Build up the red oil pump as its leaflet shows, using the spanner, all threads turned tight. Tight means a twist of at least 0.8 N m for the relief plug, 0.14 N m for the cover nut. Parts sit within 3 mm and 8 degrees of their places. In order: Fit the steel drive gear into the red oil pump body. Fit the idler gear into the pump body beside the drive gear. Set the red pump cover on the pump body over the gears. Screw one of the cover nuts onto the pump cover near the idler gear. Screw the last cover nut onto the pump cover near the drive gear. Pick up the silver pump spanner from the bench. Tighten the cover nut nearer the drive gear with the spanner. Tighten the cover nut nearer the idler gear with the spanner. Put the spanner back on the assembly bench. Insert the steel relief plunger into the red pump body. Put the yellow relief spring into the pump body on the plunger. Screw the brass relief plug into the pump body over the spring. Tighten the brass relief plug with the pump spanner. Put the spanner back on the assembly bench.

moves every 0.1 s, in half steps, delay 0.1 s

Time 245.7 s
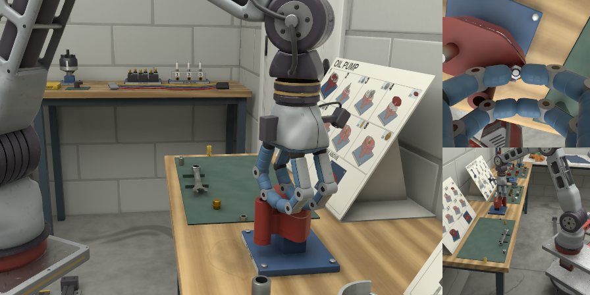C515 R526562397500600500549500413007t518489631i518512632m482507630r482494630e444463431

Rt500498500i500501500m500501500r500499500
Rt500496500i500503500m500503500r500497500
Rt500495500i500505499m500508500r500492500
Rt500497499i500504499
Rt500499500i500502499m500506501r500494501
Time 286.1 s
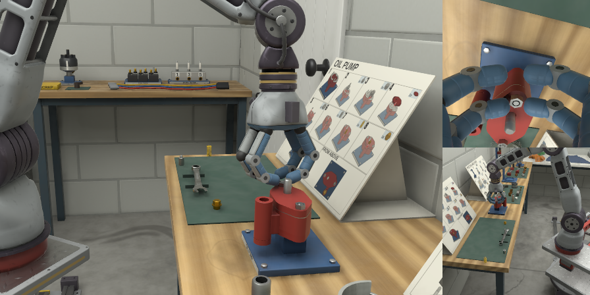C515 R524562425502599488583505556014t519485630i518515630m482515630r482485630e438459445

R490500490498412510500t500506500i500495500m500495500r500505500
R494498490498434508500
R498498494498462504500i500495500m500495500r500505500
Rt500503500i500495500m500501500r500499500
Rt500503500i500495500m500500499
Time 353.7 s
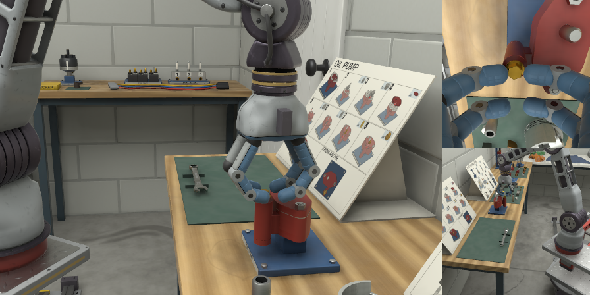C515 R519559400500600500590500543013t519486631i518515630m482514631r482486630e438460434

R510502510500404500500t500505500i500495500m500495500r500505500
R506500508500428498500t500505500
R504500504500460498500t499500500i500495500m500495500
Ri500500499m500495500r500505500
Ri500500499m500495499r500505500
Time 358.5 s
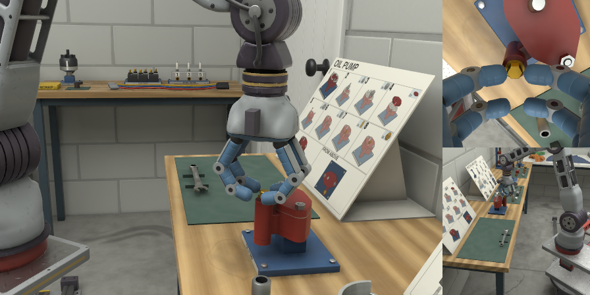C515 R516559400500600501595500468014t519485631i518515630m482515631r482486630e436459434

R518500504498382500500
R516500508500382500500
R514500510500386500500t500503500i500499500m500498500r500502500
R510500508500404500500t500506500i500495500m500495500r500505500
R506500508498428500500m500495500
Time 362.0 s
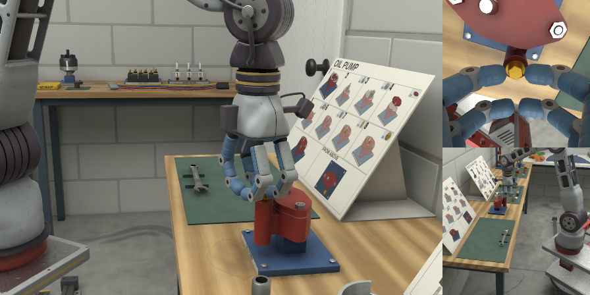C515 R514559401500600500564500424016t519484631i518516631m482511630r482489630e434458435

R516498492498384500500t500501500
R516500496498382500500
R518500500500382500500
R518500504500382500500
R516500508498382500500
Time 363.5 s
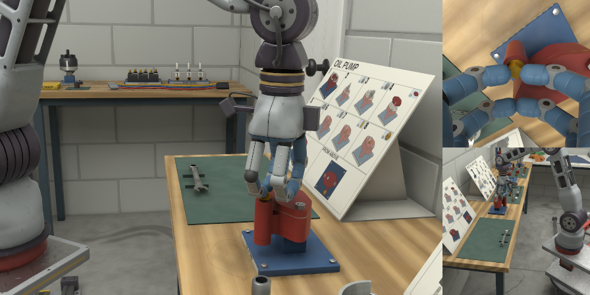C515 R521559402500600500545500589007t519488631i518512631m482507630r482493630e440461434

R496500494500550500500t500505497i500491495m500495497r500504497
R492502492500580500500t500506497i500490495m500494497r500505497
R488502490500602500500t500507496
R484502492500612500500i500489494m500493496r500506497
R482502494500616500500
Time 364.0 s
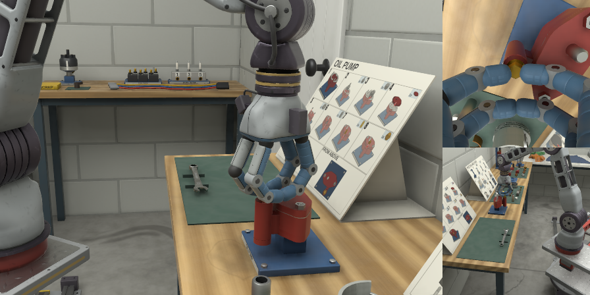C515 R519559400500600500594500534007t519488631i518512631m482506629r482494629e438460434

R482502498502618500500
R482502502502618500500
R484502508500618500500
R486502510500618500500
R488502514500616500500
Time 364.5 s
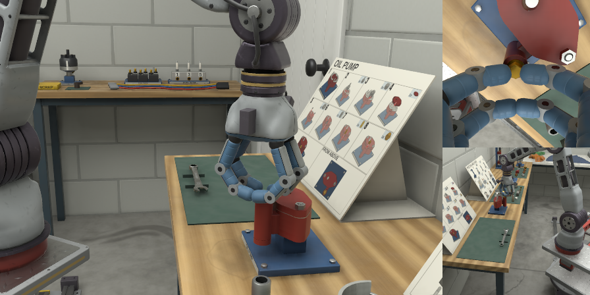C515 R514559401500600500573500432007t519488631i518511631m482506629r482494629e434458435

R492502516500616500500
R494502518500618500500
R498502518502618500500
R502502516502606500500
R504502514500586502500
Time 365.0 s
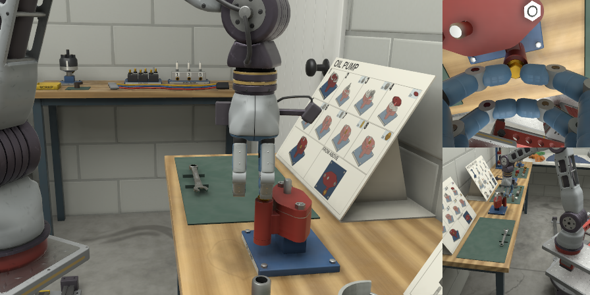C515 R513559405501600500476500403007t519488631i518511631m482506629r482494629e432457437

R504502508500556502500t500504498i500494497m500496498r500504498
R502502504500522500500t500499500i500499500m500499500r500501500
R500502498500486500500i500501500m500501500r500499500
R498502494500452500500
R498500488500422500500t500498500i500502500m500501499r500499499
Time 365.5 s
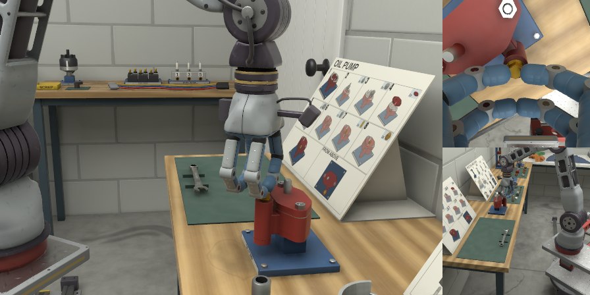C515 R513559406500600500468500405009t519488631i518512631m482507630r482492630e432457437

R500500484500398500500t500498500i500502500m500501500r500499500
R504500482500386500500t500496500i500504500m500503500r500497500
R506500484500382500500t500498500i500503500m500503500r500497500
R508500484498382500500i500501500m500506501r500495501
R512500486498384500500t500501500r500496501
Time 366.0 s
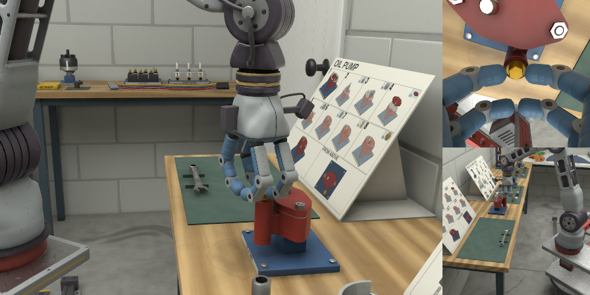C515 R514559401500600500564500424016t519484631i518516631m482510630r482489629e434458435

R516500490500384500500m500504501
R516500494500382500500r500498501
R516500498500382500500i500499499
R518500502498382500500
R518500506498382500500
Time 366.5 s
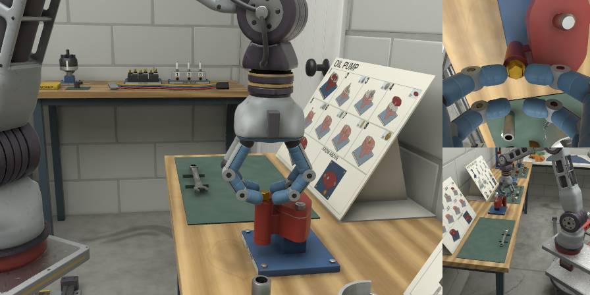C515 R518560400500600500597500522014t519485631i518515631m482514630r482486631e438460434

R516500508500384500500
R512500510500396500500t500504500i500497500m500497500r500504500
R508500510500414500500t500506500i500495500m500495500r500505500
R504500506500442500500r500505500
Rt500499499i500495500m500495500r500505500
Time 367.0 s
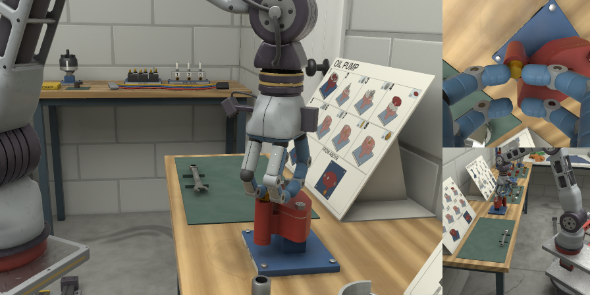C515 R521559402500600500547500588008t519489631i518512631m482510631r482490631e440460434

Ri500500499m500495500r500505500
Ri500500499m500495500r500505500
R498502498500518500500t500502499i500497498m500499498r500502498
R496500494500548500500t500505498i500493497m500496496r500504496
R492500490500578500500t500507497i500490495m500493494r500508494
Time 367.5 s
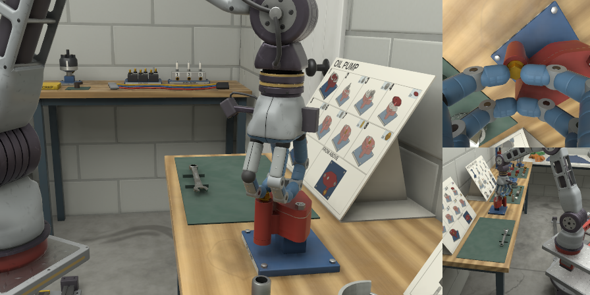C515 R521559402500600500559500581008t519488630i518512630m482507630r482494630e439460434

R488500490500602500500i500489494m500492495
R486500492500614500500t500507496m500493496
R484500494500616500500
R482500498500616500500
R482500502500618500500
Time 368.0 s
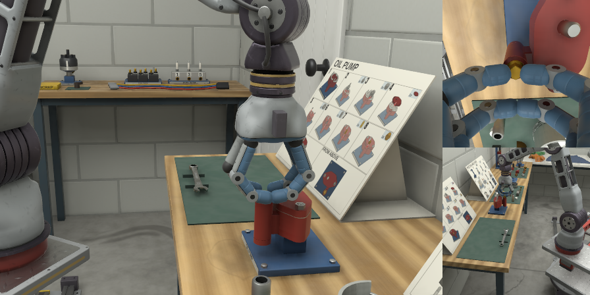C515 R517559400500600500600500491007t519488631i518512631m482506629r482495629e437459434

R482500506502618500500
R484500508502618500500
R488500512500618500500
R490500516500616500500
R494500516500616500500
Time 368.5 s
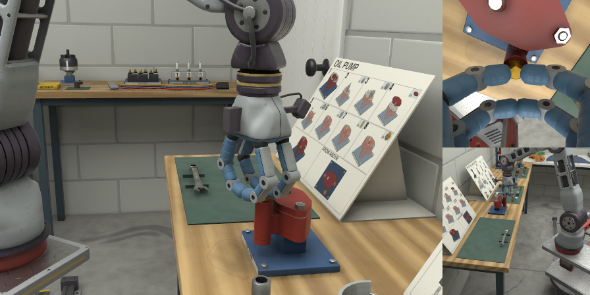C515 R513560402500600500538500407007t519488631i518512631m482506629r482495629e433458436

R498500518502618500500
R500500516502606500500
R502500514500586500500
R502500510500556500500
R502500504500526500500
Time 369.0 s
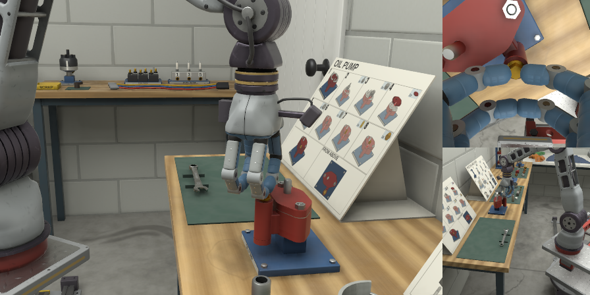C515 R513560406500600500458500409007t519489631i518512631m482506629r482495629e433457437

hold
hold
R500500500500496500500t500505497i500492496m500495497r500505497
R498500500500490500500t500502499i500497499m500498499r500502499
R498500496500466500500t500499500i500501500m500501500r500499500
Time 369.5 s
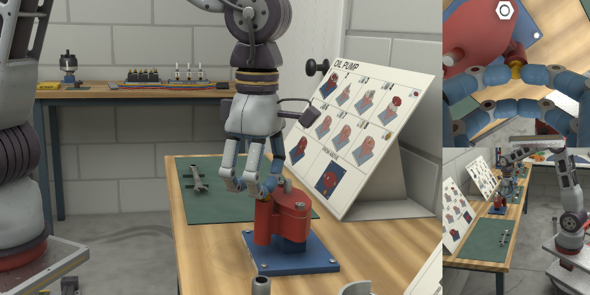C515 R513560406500600500453500411007t519489631i518512631m482506629r482494629e433457437

R498502490500438500500
R498502486500410500500t500498500i500501500m500501500r500499500
R500500484500392500500t500498500i500502500m500501500r500499500
R504500484500384500500t500496500i500503500m500503500r500497500
R508500484498382500500t500498500i500503500m500503500r500497500
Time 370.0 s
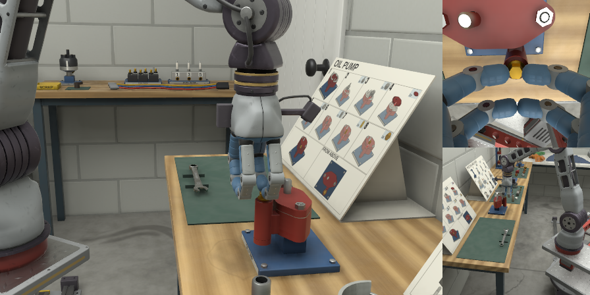C515 R513560403500600500536500407012t519486631i518514631m482509629r482492630e433458436

R510500484498382500500i500501500m500505501r500494501
R514500488500382500500
R516500492500384500500t499501500i500499500m500503501r500496501
R516500496500384500500
R518500500498382500500
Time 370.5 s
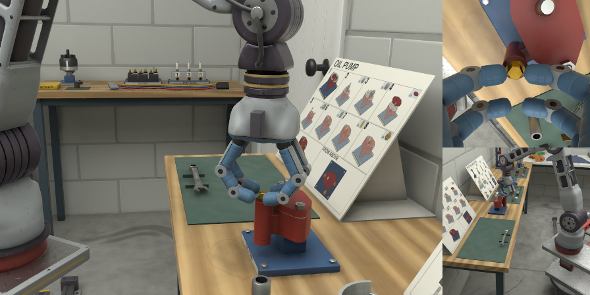C515 R517560400500600500599500489014t518485631i518515631m482513630r482486631e437459434

R518500504498382500500m500501500r500499500
R516500506500382500500
R514500508500386500500t500502500i500498500m500499500r500502500
R510500510500404500500t500505500i500495500m500495500r500505500
R506500510500428500500i500495500
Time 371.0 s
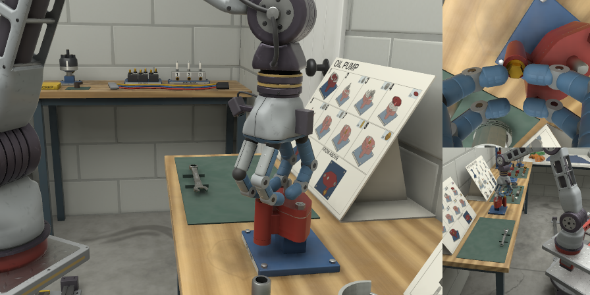C515 R521560401500600500566500575012t518486631i518514631m482514630r482486631e439460434

R504500506500460500500t500504500i500495500m500495500r500505500
Rt500499499i500500499m500495500r500505500
R500502500i500500499m500495500r500505500
R500502498500508500500t500501499i500498499m500499500r500501500
R498500496500534500500t500504499i500494498m500498498r500503498
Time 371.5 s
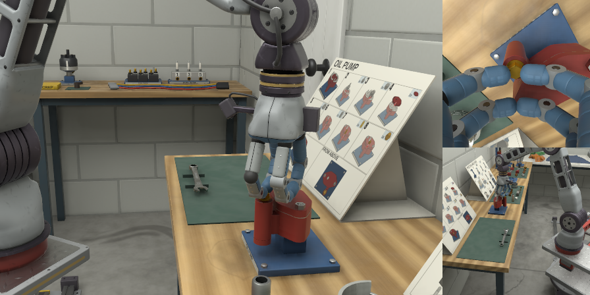C515 R521560402500600500547500588008t518488630i518512631m482507631r482493631e440461434

R494500492500564500500t500504498i500493497m500497497r500504496
R490500490500592500500t500505497i500492496m500495497r500505496
R486502490500608500500t500506497i500491495m500495497r500505497
R482502492500616500500i500490495m500494497r500506497
R482502496500618500500t500507496i500489494r500507496
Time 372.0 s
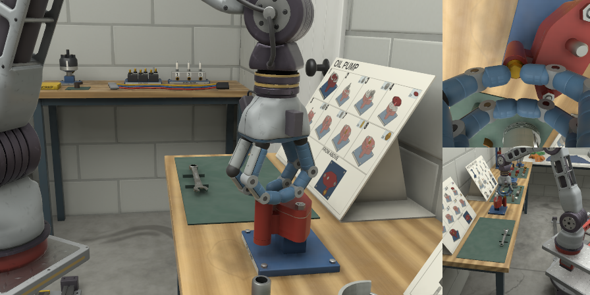C515 R518560400500600500597500524008t518488631i518512631m482506629r482494629e438460434

R482502500500618500500i500488494m500493496
R482502504500616500500
R484502508500616500500
R486502512502618500500
R488502516502618500500
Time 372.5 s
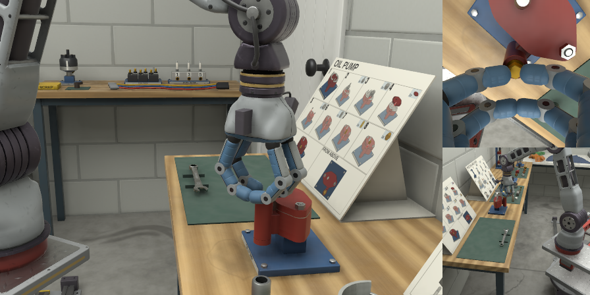C515 R514560401500600500573500432007t518488631i518511631m482506629r482494629e435459435

R492502516500616500500
R496502518500616500500
R500502518500614500500
R502502516502596500500
R504502512502572500500t500506497i500491495m500495497r500506497
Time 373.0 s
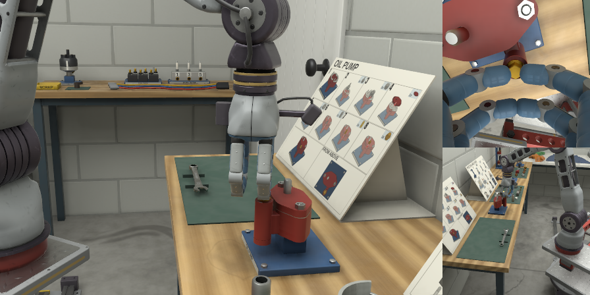C515 R513560405501600500469500405007t518488631i518511631m482506629r482494629e432457437

R502500506500538502500t500502499i500497499m500498499r500502499
R502500502500506502500t500499500i500500501m500501500r500499500
R500502496500468500500i500501500
R498502490500436500500t500498500i500501500m500501500r500499500
R498500486500410500500t500498500i500502500m500501500r500499500
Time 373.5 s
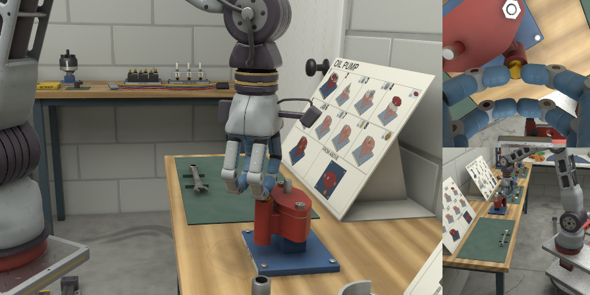C515 R513560405500600500476500403009t518487631i518512631m482508630r482493630e433457437

R500500484500392500500t500496500i500504500m500503500r500497500
R504500484500384500500i500504500
R508502484498384500500t500499500i500502500m500504500r500496500
R510500486498384500500i500500499m500504501r500495501
R514500488500382500500t500502500i500499499m500504501
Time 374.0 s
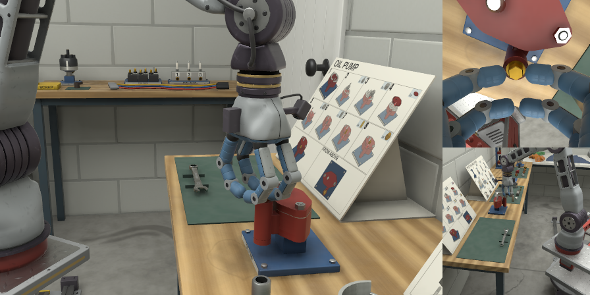C515 R514560401500600500572500431016t518484631i518516631m482512630r482489630e434458435

R516500492500382500500
R516500496500382500500
R518500500500382500500i500499500
R518500502498384500500
R516500506498384500500
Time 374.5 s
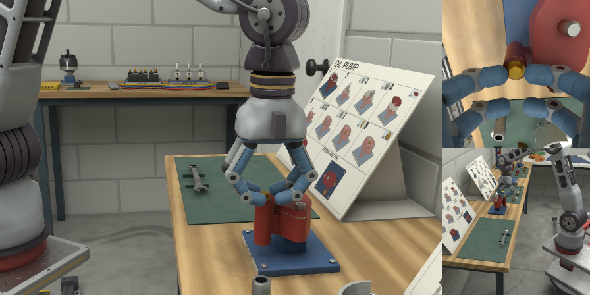C515 R519560400500600500595500532013t518486631i518515631m482514630r482486631e438460434

R514500510500386500500t501502500i500498500m500498500r500502500
R510500510500404500500t501505500i500495500m500495500r500505500
R506500508500426500500i500495500
R504500506500458500500t500499500i500495500m500495500r500505500
Ri500500499m500495500r500505500
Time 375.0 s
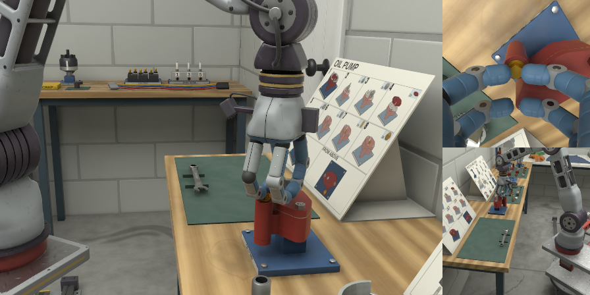C515 R521560402500600500545500589008t519488631i518512631m482509631r482491631e440461434

Rm500495500r500505500
Rt500502499i500497498m500499499r500501499
R500500498500506500500t500505498i500493497m500496497r500504497
R498500494500534500500t500506497i500491497m500495496r500506496
R494500492500566500500i500490496m500494496r500506496
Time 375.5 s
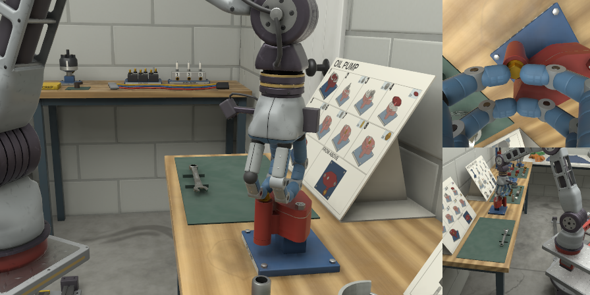C515 R521560402500600500554500584008t519488631i518511631m482506630r482494630e440461434

R490500490500592500500t500506497i500489495m500494496r500507496
R486502490500608500500t500507496i500489494m500493496
R482502492500616500500r500507496
R482502496500618500500
R482502500502618500500
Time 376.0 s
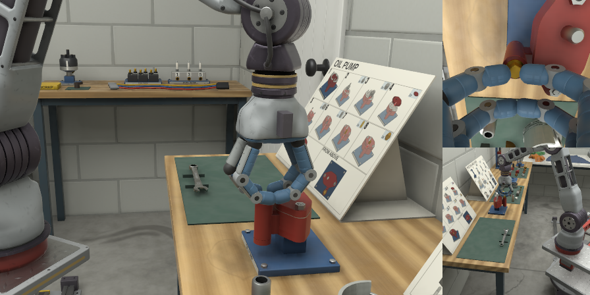C515 R517560400500600500600500502007t519488631i518511631m482506629r482494629e437460434

R482502504502616500500
R484502508500616500500
R486502512500618500500
R488502516500618500500
R492502518500616500500
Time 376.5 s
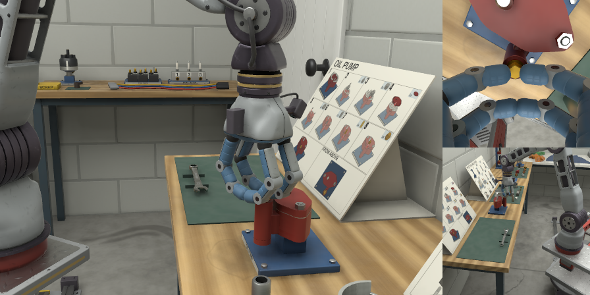C515 R513560401500600500557500418007t519488631i518511631m482506629r482494629e434458435

R496502518502616500500
R500502518502614500500
R502502516500596502500
R504502512500572502500t500505497i500491495m500494497r500506497
R504502508500538500500t500502499i500497498m500498499r500502499
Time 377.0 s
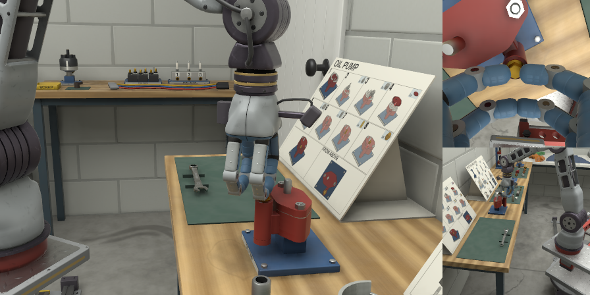C515 R513560406500600500458500409007t519488631i518511631m482506629r482494629e433457437

R502502502500506500500t500499500i500501500m500501500r500499500
R500500496500468500500
R498500490500436500500t500498500i500501500m500501500r500499500
R498500486500410500500t500498500i500501500m500501500r500499500
R500500484500392500500t500496500i500503500m500503500r500497500
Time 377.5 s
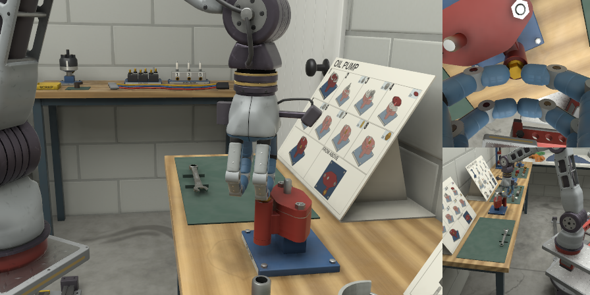C515 R513560404500600500494500400010t519486631i518513631m482508630r482493630e433457436

R504500484500384500500t500497500i500504500
R508500484500382500500t500499500i500503500m500504500r500496500
R510502486498382500500t500501500i500501500m500504501r500495501
R514500488498382500500i500499500
R516500492500384500500m500503501
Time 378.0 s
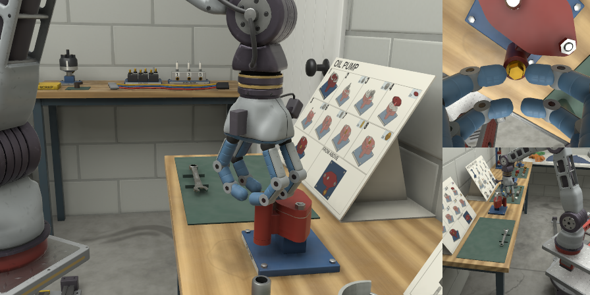C515 R515560400500600500586500448015t519485631i518516631m482513630r482487630e435459435

R518500494500384500500
R518500498498382500500r500499500
R516500504498382500500
R516500508500382500500
R514500510500386500500t500502500i500498500m500498500r500502500
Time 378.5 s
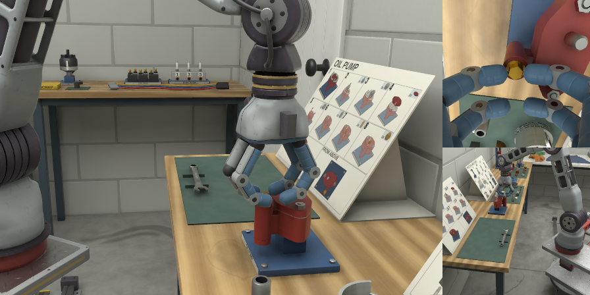C515 R520560400500600500585500553014t519485631i518515631m482514631r482486631e439460434

R510500510500404500500t500506500i500495500m500495500r500505500
R506500508500428500500i500495500
R504500504500460500500t500505500i500494500m500495500r500505500
Rt500499499i500499499m500495500r500505500
Rm500495500r500505500
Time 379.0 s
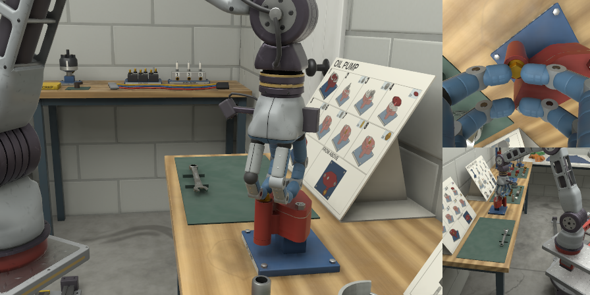C515 R521560402500600500545500590007t519489632i518512632m482509631r482492631e440461434

R500502500500508500500t500501498i500496498m500499499r500501499
R496502496500534500500t500504498i500493497m500496497r500504497
R494500492500564500500t500505498
R490500490500592500500i500492496m500495497r500505497
R486502490500608500500t500506497i500491495m500495497r500505497
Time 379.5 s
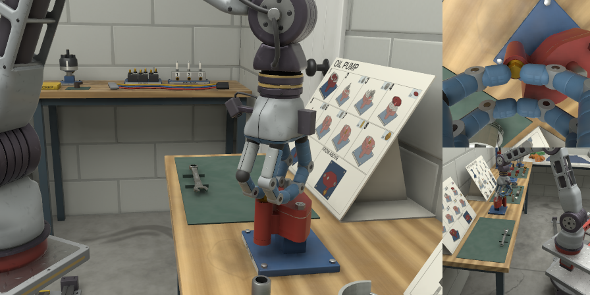C515 R520560401500600500578500562007t519488631i518511631m482506630r482494630e439460434

R484502492500616500500i500490495
R482502496500618500500t500507496i500489494m500494496r500506496
R482502500500618500500
R482502504500616500500
R484502508502616500500
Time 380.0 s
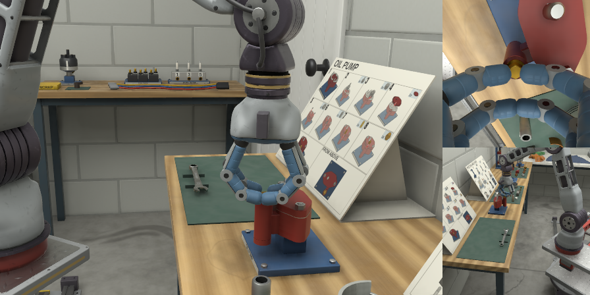C515 R515560400500600500591500459007t519488631i518511631m482506629r482494629e435459434

R486502512502618500500
R490502514500618500500
R492502516500616500500
R496502518500616500500
R500502518502614502500
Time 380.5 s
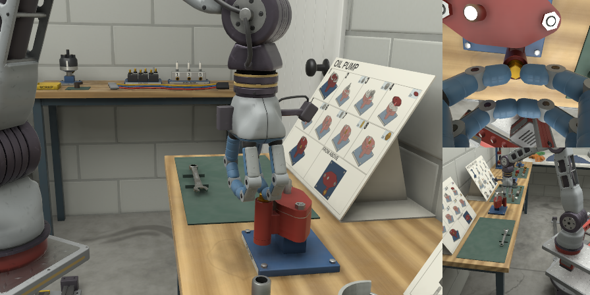C515 R513560403501600500517500401007t519488631i518511631m482506629r482494629e433458436

R502502516502598500500
R504502512500574500500t500506497i500491495m500495497r500505497
R502502506500540500500t500502499i500496498m500498499r500502499
R502502502500514502500t500500499i500499500m500501500r500499500
Rt500499500i500500499
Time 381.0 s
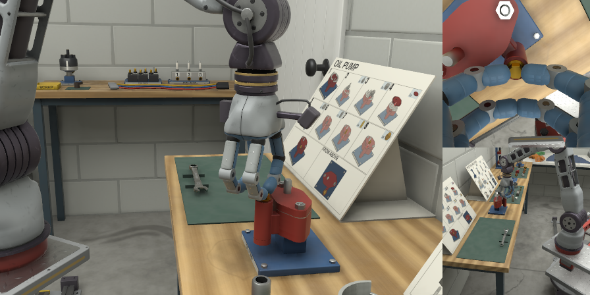C515 R513560406501600500452500412009t519487631i518512631m482506629r482494629e432457437

Ri500501500m500501500r500499500
Rt500499500m500501500r500499500
Rt500496500i500504501m500503500r500497500
Rt500494500i500506500m500508500r500492500
Rt500496500i500506500m500508501r500492501
Rt500499500i500502500
